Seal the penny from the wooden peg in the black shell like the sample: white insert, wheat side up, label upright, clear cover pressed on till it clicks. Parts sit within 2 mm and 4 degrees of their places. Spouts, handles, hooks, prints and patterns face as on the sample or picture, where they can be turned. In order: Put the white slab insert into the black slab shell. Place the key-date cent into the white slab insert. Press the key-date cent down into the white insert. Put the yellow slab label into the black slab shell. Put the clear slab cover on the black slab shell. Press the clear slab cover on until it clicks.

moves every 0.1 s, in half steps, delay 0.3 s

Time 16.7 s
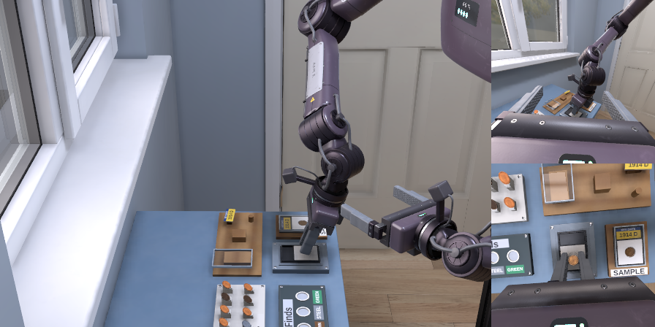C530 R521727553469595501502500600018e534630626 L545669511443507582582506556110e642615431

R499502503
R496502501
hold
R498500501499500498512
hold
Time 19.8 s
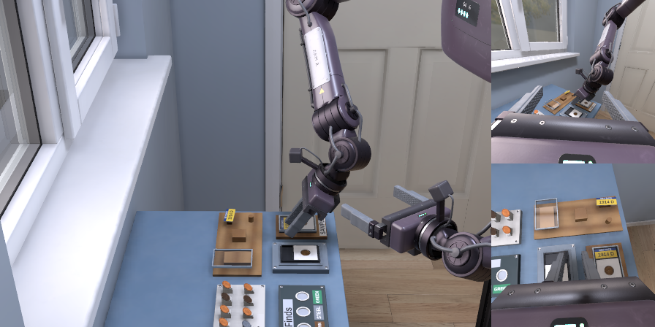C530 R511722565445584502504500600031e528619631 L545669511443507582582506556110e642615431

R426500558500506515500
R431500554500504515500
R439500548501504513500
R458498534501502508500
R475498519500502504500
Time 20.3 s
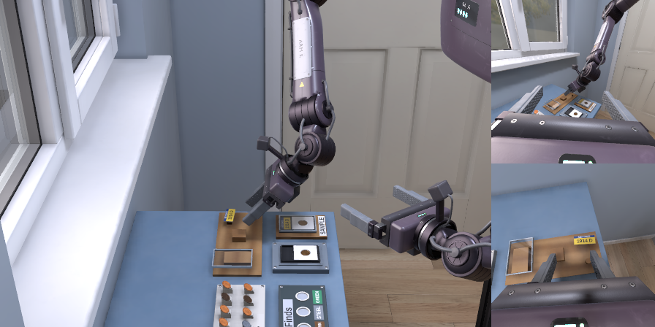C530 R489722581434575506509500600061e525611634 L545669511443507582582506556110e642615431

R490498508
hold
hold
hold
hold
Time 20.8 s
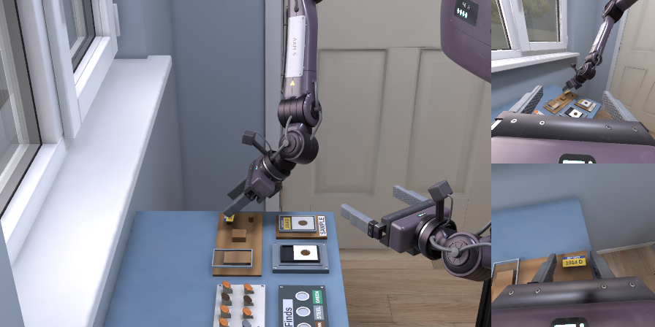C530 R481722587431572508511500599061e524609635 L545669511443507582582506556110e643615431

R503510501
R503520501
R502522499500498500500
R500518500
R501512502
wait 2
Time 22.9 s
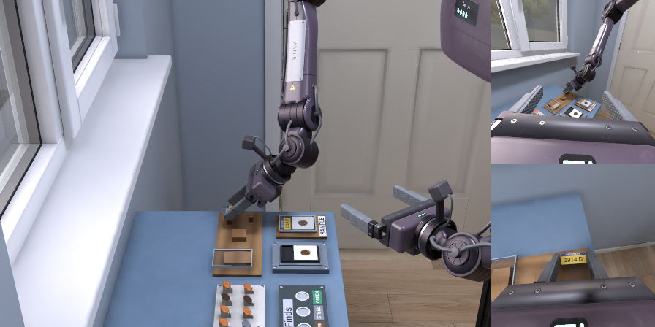C530 R481725586432573507510499600048e524611633 L545669511443507582582506556110e643615431

R570498427503496490500
R570498427503496490500
R569498429504496488500
R566498433502496488500
R556500445503496490500
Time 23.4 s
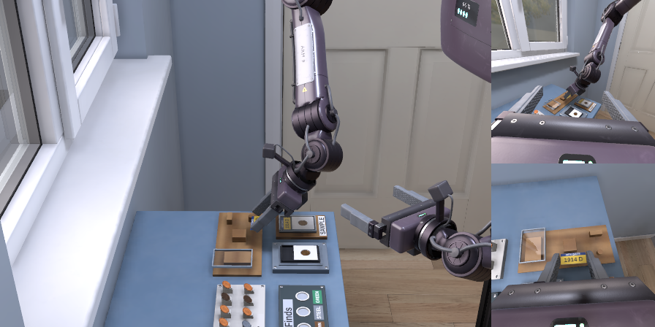C530 R495722571438578506506497600048e525615631 L545669511443507582582506556110e643615431

R541506458503496492500
R523516478502498495500
R512520491499498496500
R504514499
hold
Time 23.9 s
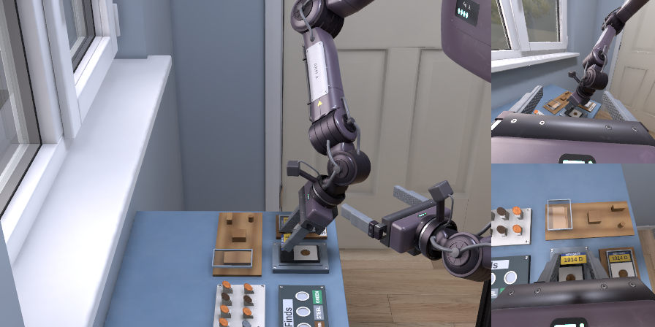C530 R511723555445583507502493600048e530627624 L545669511443507582582506556110e643615431

R501498502500500500500
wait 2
R501504502
R501508502
R500508500
R500506500
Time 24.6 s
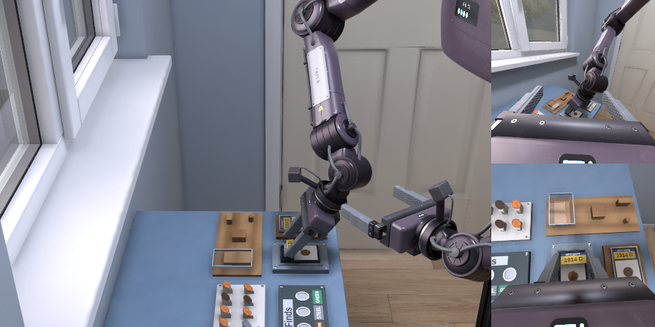C530 R512726553447584506501493600048e531628622 L545669511443507582582506556110e642615431

R497502499
R496500495
R497502497494502500500
R500504500489502500500
R501502502492502501500
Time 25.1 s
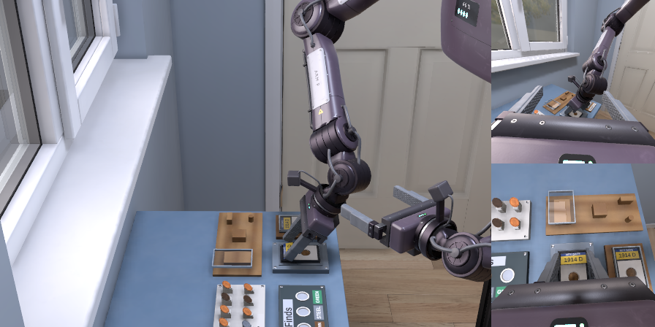C530 R512727553447584506501493600048e530628621 L545669511443507582582506556110e643615431

R501502502494502500504
R501502502
hold
hold
hold
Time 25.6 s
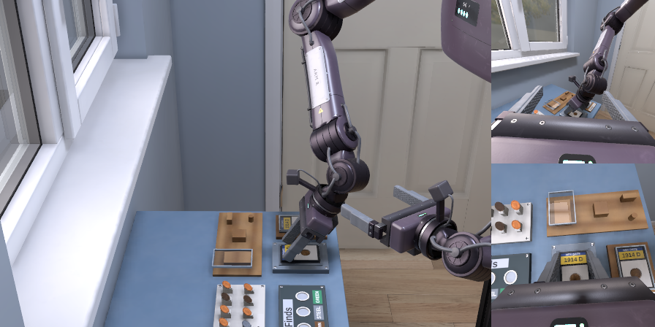C530 R512728553446584502502499600048e529626622 L545669511443507582582506556110e642615431

hold
R501490502
R498478501
R476470499500500504500
R451470496500500511519
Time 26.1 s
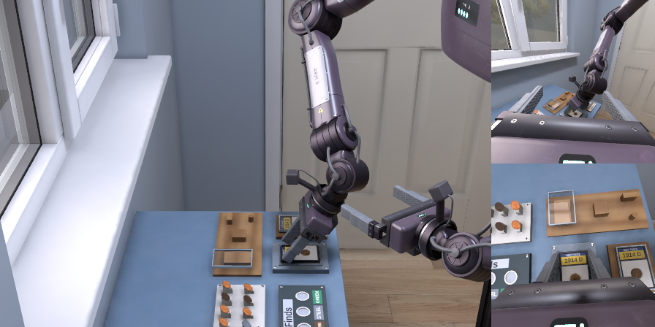C530 R512728553447584502502500600052e529626622 L545669511443507582582506556110e642615431

R423482492500500515500
R408496490500498517500
R409502489500498517500
R421502491500500515500
R444500494500500511500
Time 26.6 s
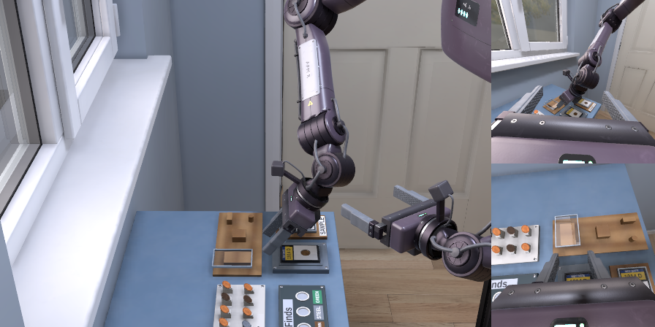C530 R498722551440580501502500600057e526623622 L545669511443507582582506556110e643615431

R469498497501500508500
R487498499500500504500
hold
hold
hold
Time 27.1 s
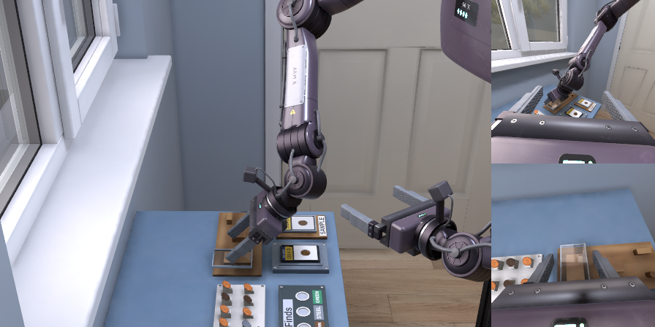C530 R482723549431573502502499600071e523621614 L545669511443507582582506556110e643615431

R501510502
R501520502
R503522501
R503520501
R503512501
hold
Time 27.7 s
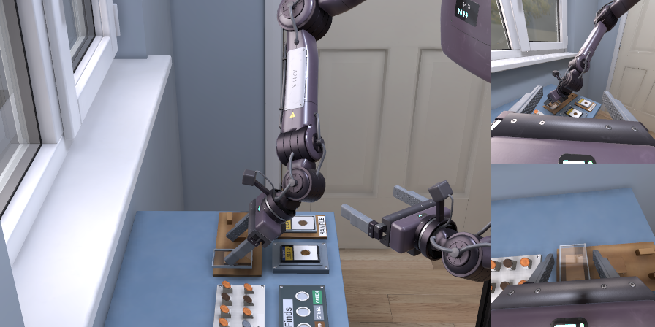C530 R482725549431573502502500600071e523622613 L545669511443507582582506556110e643615431

hold
R503500501500500500483
hold
R501498502
hold
R501498502
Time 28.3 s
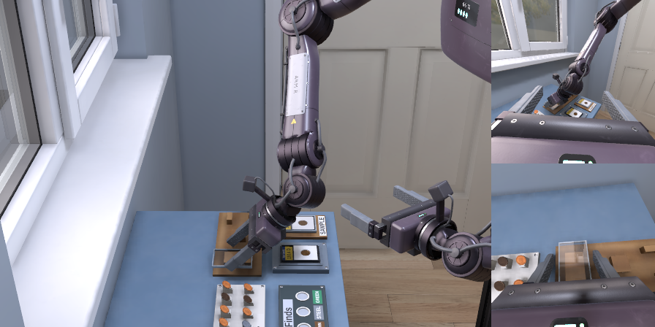C530 R482728549431573502502500600071e524623611 L545669511443507582582506556110e643615431

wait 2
R501488502
R505476502
R523468504502500499500
R545470506501500497500
R572480508503500497500
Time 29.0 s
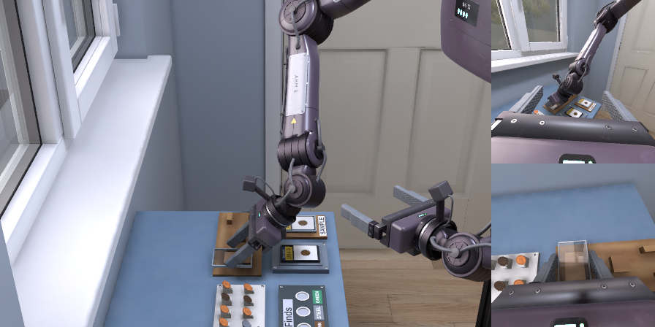C530 R482727549431573502502500600058e523623612 L545669511443507582582506556110e643615431

R591492511505500496500
R599496510
R596498509504502499500
R583502508505500496500
R563506507
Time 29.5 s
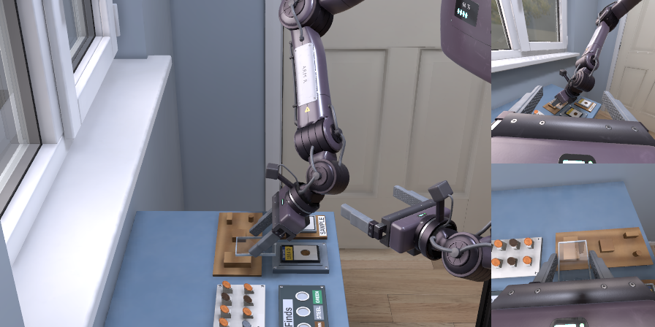C530 R494722550433574503502498600058e524622617 L545669511443507582582506556110e643615431

R537514507501500497500
R517520504
R505514502502500499500
hold
hold
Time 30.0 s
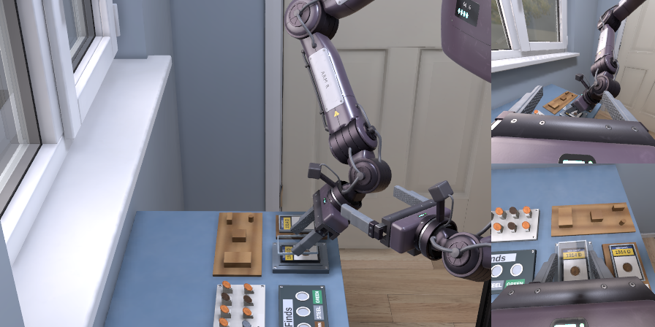C530 R516722552435576505501495600058e527626616 L545669511443507582582506556110e642615431

hold
R503504501
R503508501
R503508501
R501506502
R504504505
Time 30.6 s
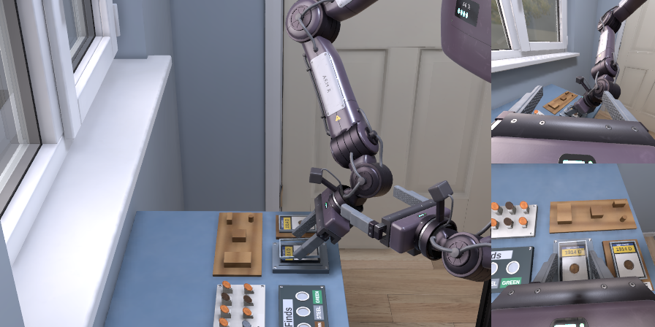C530 R517725552435576506502494600058e527627615 L545669511443507582582506556110e642615431

R507500508498500501500
R507500506493500505500
R504504505491500506500
R503506503491500506500
R503506501496500506510
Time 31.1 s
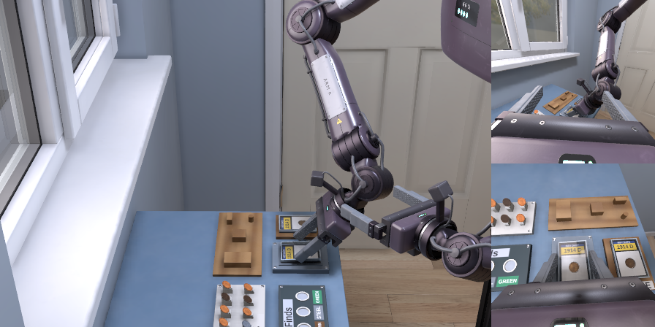C530 R517727553435576506502494600058e527627614 L545669511443507582582506556110e642615431

R501504502500500504506
hold
hold
hold
R501500502
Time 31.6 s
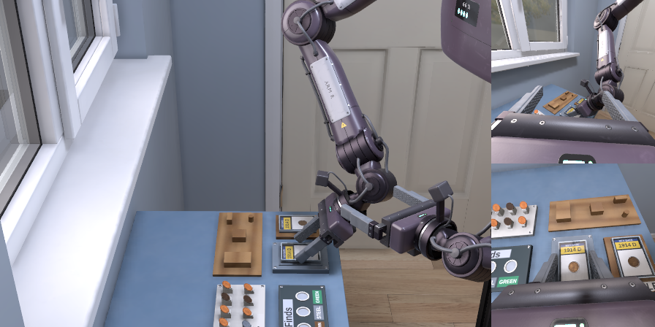C530 R518728553431572502502500600058e525625609 L545669511443507582582506556110e643615431

hold
hold
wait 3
R503496501499500496500
R503492501498500490500
R503490501500500483500
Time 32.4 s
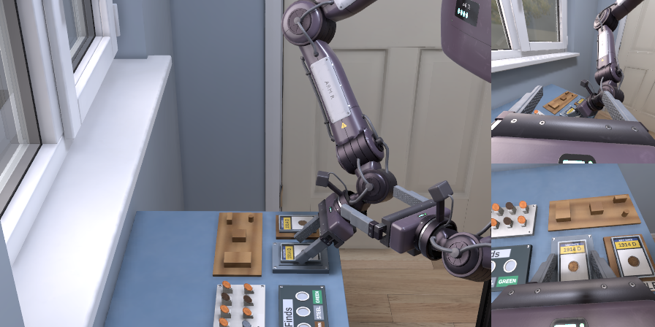C530 R518728553431572502502500600064e525625609 L545669511443507582582506556110e643615431

R501492502499500477461
R501496502499500470500
R496500501500500468500e534516553
R494500502499500470500
R494500500498500473500
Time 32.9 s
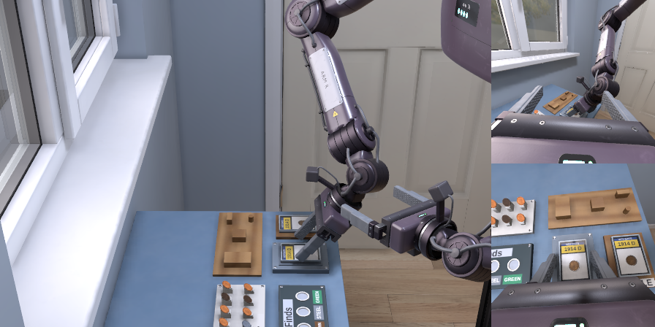C530 R518726553440580501502500600064e527625618 L545669511443507582582506556110e643615431

R498500501498500479500
R501500502499500487500
R501504502
R501510502
R502506499500500500500
